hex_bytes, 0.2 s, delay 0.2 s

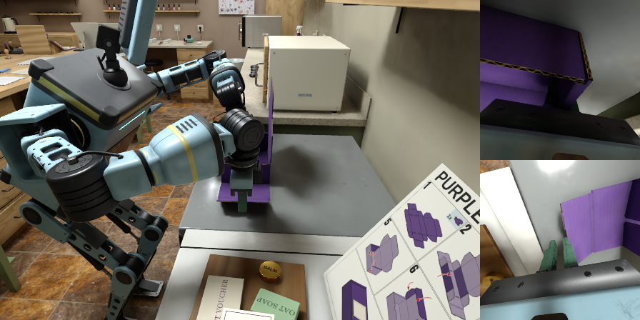R 6 444 593, 1 99 11, 6 -11 99, 13. L 43 471 971, 38 92 -1, 7 -1 100, 9. Base. Camera 491, 0 48 88, 100 0 0

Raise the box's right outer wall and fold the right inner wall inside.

8008977CD6EE7FC804DE8800800800800800800EEE800800800
